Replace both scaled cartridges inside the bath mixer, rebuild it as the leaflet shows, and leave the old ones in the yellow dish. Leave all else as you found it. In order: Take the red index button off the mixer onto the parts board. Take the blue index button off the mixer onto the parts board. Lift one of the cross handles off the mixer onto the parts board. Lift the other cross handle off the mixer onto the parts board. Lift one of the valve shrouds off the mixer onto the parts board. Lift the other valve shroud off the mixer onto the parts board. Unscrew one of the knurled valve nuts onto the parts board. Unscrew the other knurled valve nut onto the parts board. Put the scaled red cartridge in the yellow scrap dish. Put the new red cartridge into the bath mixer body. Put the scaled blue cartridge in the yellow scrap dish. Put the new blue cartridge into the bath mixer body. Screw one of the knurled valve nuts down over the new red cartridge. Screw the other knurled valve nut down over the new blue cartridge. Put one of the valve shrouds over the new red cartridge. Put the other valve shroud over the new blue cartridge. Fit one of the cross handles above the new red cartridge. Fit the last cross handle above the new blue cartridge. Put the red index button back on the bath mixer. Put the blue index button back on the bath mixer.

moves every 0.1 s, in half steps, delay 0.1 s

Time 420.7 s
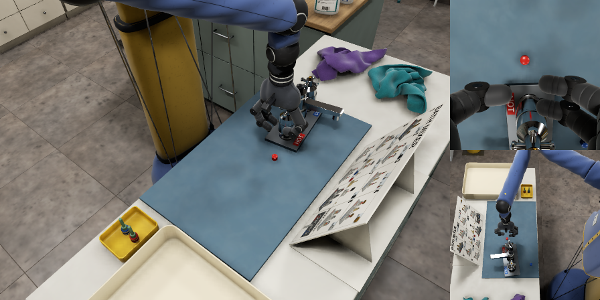C548 R524694439499600500419499559028t500474658i515524660m485524660e439553397

R491538487500490498500e494520499
R491528491500492498500e494514499
R496516496
R500504500498498500500
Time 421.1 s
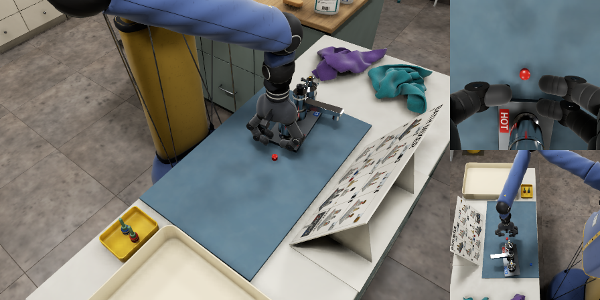C548 R522702436500600500415500552028t500474658i515524660m485524660e438558397

hold
hold
R500500502
R500522504
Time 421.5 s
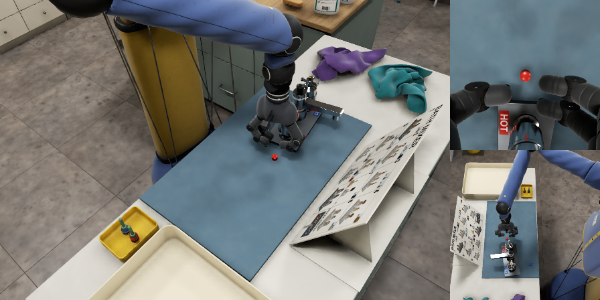C548 R522703436500600500415500552028t500474658i515524660m485524660e439558397

R500546504
R500558504
R500554502
R500542504
